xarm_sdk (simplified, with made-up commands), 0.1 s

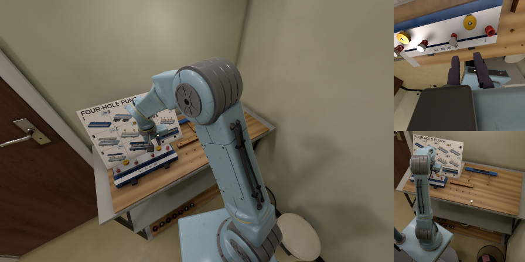R 451 283 151, -2 3 -100, 34 -94 -3, 24. Head -12 45. Camera 19 168 642, 69 -14 -71, -20 -98 0
arm.set_servo_cartesian([451.2, 283.1, 151.2, -178.0, 0.3, 19.8])
arm.set_gripper_position(285)
head.move(-11.7, 45.0)

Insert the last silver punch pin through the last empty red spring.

arm.set_servo_cartesian([450.6, 231.5, 148.1, -178.5, 0.3, 19.9])
head.move(-11.6, 45.0)
